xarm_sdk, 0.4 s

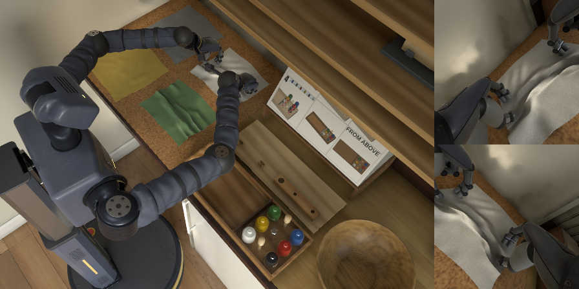R 692 86 16, 3 2 -100, 96 29 4, 24, tips 15 27 125, 23 67 126, 6 66 126, -10 40 66, -22 39 60. L 680 278 15, 4 0 -100, -100 5 -4, 25, tips 15 -27 124, 24 -66 126, 6 -66 126, -9 -40 66, -21 -39 59. Base. Camera 67 -691 1332, 27 42 -87, 84 -55 0
right.set_servo_cartesian([691.7, 86.2, 16.0, 177.9, -0.4, 106.9])
right.set_gripper_position(216)
right.move_thumb(14.9, 27.1, 124.6)
right.move_index(23.5, 66.7, 125.6)
right.move_middle(6.1, 66.3, 125.5)
right.move_ring(-9.9, 40.4, 66.1)
right.move_little(-21.7, 39.2, 59.9)
left.set_servo_cartesian([679.9, 277.9, 15.5, -177.5, 0.1, -93.1])
left.set_gripper_position(218)
left.move_thumb(14.9, -26.7, 124.1)
left.move_index(23.8, -66.2, 125.6)
left.move_middle(6.0, -66.4, 125.7)
left.move_ring(-9.5, -40.2, 65.7)
left.move_little(-21.1, -39.1, 59.4)
base.move(0.0, 0.0, 0.0)

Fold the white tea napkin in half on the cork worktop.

right.set_servo_cartesian([690.5, 85.9, 12.8, 178.0, -0.4, 107.0])
right.set_gripper_position(139)
right.move_thumb(15.2, 31.3, 123.2)
right.move_index(23.5, 63.7, 124.6)
right.move_middle(6.1, 63.3, 124.5)
right.move_ring(-9.9, 40.4, 65.1)
right.move_little(-21.1, 39.2, 58.9)
left.set_servo_cartesian([678.7, 278.2, 12.6, -177.6, 0.1, -93.2])
left.set_gripper_position(119)
left.move_thumb(16.0, -35.3, 122.5)
left.move_index(22.8, -60.5, 124.5)
left.move_middle(6.0, -61.2, 123.6)
left.move_ring(-9.5, -40.2, 63.7)
left.move_little(-21.1, -39.1, 57.4)
base.move(0.1, 0.0, 0.0)
